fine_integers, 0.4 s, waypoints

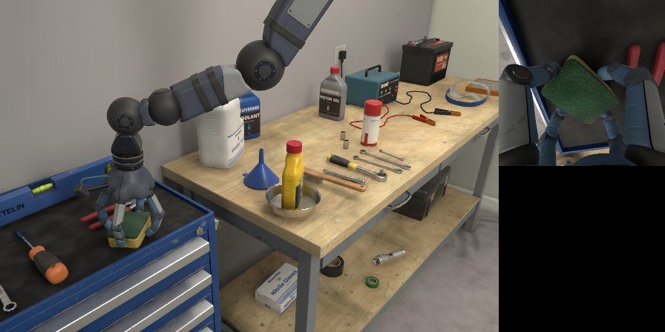R 200 422 99, 5 10 -99, 76 -65 -3, 80, tips 0 -49 146, 41 0 146, 0 47 146, -40 0 146. Base. Camera -557 628 609, 74 -50 -44, -57 -82 -1
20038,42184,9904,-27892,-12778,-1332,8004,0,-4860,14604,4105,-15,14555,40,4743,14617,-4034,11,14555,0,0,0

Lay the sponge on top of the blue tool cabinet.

20035,42196,10516,-27891,-12780,-1341,7578,0,-4838,14636,4558,-14,14654,-58,4701,14620,-4504,12,14654,1,-17,0
